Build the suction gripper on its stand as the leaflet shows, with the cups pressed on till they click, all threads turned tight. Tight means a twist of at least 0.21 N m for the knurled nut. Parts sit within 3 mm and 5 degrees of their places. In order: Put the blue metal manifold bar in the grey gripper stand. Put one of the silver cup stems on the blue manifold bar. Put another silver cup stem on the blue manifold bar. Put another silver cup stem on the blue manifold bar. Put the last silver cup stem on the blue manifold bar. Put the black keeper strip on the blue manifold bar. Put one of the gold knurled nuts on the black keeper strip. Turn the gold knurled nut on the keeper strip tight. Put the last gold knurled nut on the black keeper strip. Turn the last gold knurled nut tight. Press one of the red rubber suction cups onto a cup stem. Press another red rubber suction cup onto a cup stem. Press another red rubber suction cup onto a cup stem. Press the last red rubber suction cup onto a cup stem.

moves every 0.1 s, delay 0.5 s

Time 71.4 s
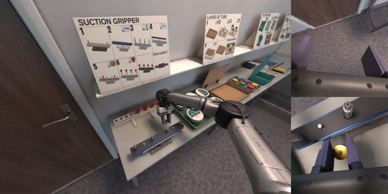C542 R532634337516583447404500472025e591582315 L381568215479579558597522506094e399550109 E476542

R468486467500489500500e469488503
R472493471499489500500e468486502
R477510477499490500500e471495501
R483526483500492500500e476509501
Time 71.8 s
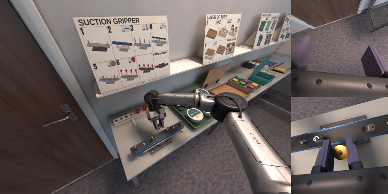C542 R518625322525583451410501455025e582574317 L381569215479579558597522506094e399550109 E476542

R490531489500495500500e485515500 Le500502500
R495525495
R499515499500499500500
hold
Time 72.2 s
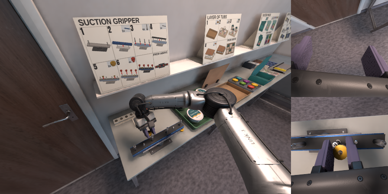C542 R504619309533583455419501441025e569569319 L381569215479579558597522506094e399550109 E476542

R500500501
hold
hold
hold
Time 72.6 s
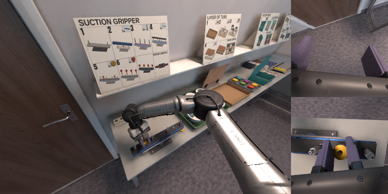C542 R499630303537583458424501435025e562573319 L381568215479579558597522506094e399550109 E476542

hold
R499500501
R499502501
R500504501
R500505500
R500505500
R500504500
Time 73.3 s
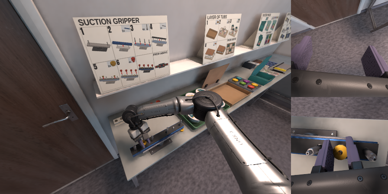C542 R499631304537583458424501435025e562574319 L381568215479579558597522506094e399550109 E476542

R500504500
R500504500
hold
hold
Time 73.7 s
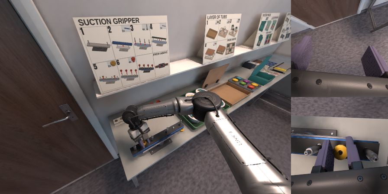C542 R499632304537583458424501435025e561575319 L381568215479579558597522506094e399550109 E476542

R500500500
hold
hold
hold
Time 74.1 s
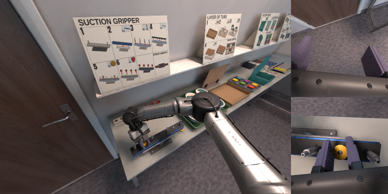C542 R499634304537583458424501435025e561576319 L381568215479579558597522506094e399550109 E476542

R500500500500500500517
hold
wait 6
R499501501503496504500
R499504503512486513500
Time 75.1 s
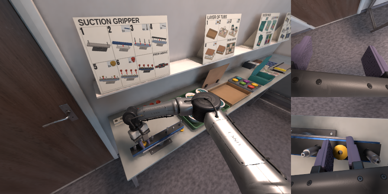C542 R499634304537583458424501435031e561576319 L381568215479579558597522506094e399550109 E476542

R498506505519477521500
R497506505519473526500
R496504504516473526500
R497502503511473521500
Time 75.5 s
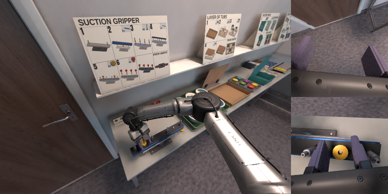C542 R499634304537583458424501435042e561576319 L381568215479579558597522506094e399550109 E476542

R498500501506473515500e519499498
R498500501502473508500
R499500501501477502460
R500500500500488500460
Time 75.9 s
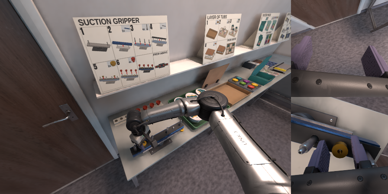C542 R498636305521597486446499416042e568574319 L381568215479579558597522506094e399550109 E476542

R500500499500496500460
hold
hold
R500500500500501500467
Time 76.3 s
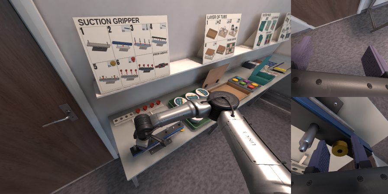C542 R497636306499600500483500401042e577574318 L381568215479579558597522506094e399550109 E476542

hold
hold
R500500501500509500500
R500501501500532500500
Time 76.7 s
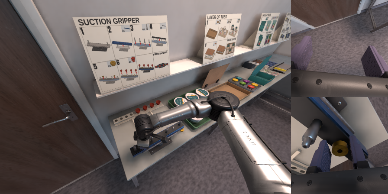C542 R497636306499600501495501400033e577574318 L381568215479579558597522506094e399550109 E476542

R500502501500551500500
R500502501499560500500e499502500
R500502501499561500500
R500502501500561500500
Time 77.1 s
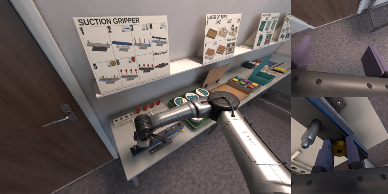C542 R497636306499600500494500400025e577574318 L381568215479579558597522506094e399550109 E476542

R500502501500562500500
R500502501500562501500
R500502501500561501500e502502500
R499502501500561501500
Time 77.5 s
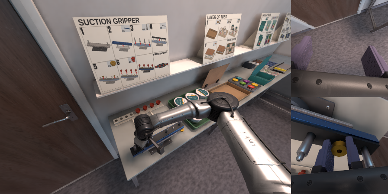C542 R497636306500600500437500423025e577575318 L381568215479579558597522506094e399550109 E476542

R499502501500561501500
R499502501500562501500
R499502501500562501500
R499502501500561501500
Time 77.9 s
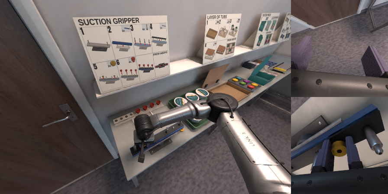C542 R497636306500600501400500500025e577577318 L381568215479579558597522506094e399550109 E476542

R499502501500561501500e502502500
R499502501500561501500 Le501497499
R499502501500561501500
R499502501501562500500
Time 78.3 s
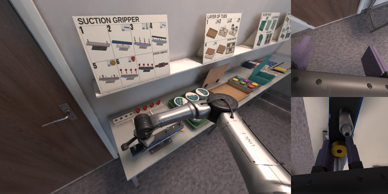C542 R497636306500600500437500578025e577577318 L381568215479579558597522506094e398550109 E476542

R499502502501562500500
R499502502500561501500
R499502502500561500500
R499502502500562500500
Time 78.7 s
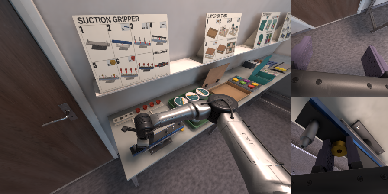C542 R497636306500600500520500598025e577578318 L381568215479579558597521506094e398550109 E476542

R499502502501562500500
R499502502501561500500e500504500
R500502502500561500512
R500502502500561500500
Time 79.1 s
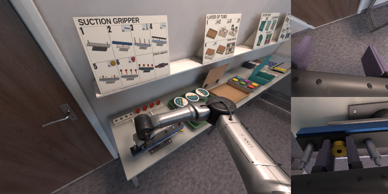C542 R497636306500600500588500547025e578581318 L381568215479579558597522506094e399550109 E476542

R500502502500553500500
R500502502501530500500
R500500500501510500500
R500499499500501500500
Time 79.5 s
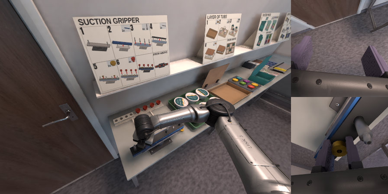C542 R497636306500600500592500461025e578583318 L381568215479579558597522506094e399550109 E476542

hold
hold
hold
R500500500500475500500
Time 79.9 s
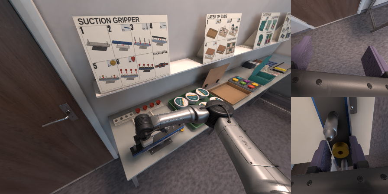C542 R497636306500600500545500411037e578585317 L381568215479579558597522506094e399550109 E476542

R500500500500450500500e501492501
R500500500500439500500
R500500500500439500500
R500500500500439500500
R500499500500439500500
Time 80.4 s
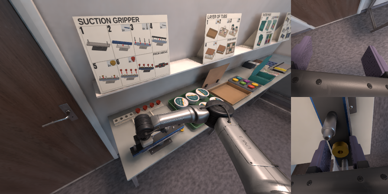C542 R497636306500600500544500410037e578585317 L381568215479579558597522506094e399550109 E476542

R500499500500439500500e500491501
R500500500500439500500
R500500499501439500500
R500500499501439500500
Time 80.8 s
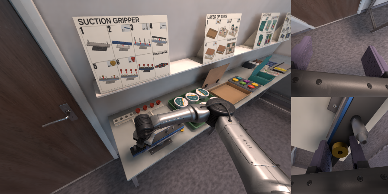C542 R497636306500600500595500469037e578583317 L381568215479579558597522506094e399550109 E476542

R499499500500439500500
R499499500500438500500e499494500
R500499500500439500500 Le500498500
R500500500500439500500
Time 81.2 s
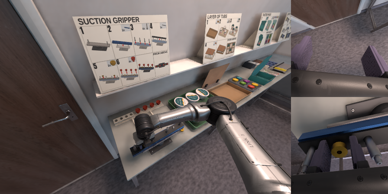C542 R497636306500600500584500554037e578580318 L381568215479579558597522506094e399550109 E476542

R501501500500439499500e498497500
R500499500500438500500 Le500500500
R500500500500439500500e498494500
R500501500500439500500 Le499504501
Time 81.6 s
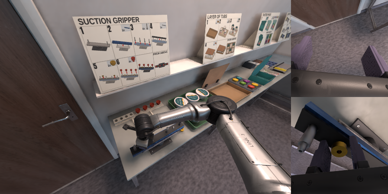C542 R497636306500600500511500599037e578580318 L381568215479579558597522506094e399550109 E476542

R500498500501439500500e499492501
R500502500500438500500 Le499504501
R500498500500438500500
R500500501500439500500
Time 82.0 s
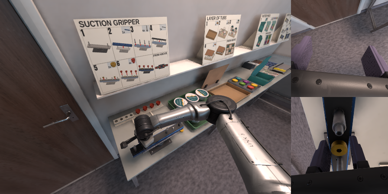C542 R497637306500600500429500571037e577579318 L381569215479579558597522506094e399550108 E476542

R500502500500439499500
R500500500500439499500
R500499500500439500500
R500500500500443500463
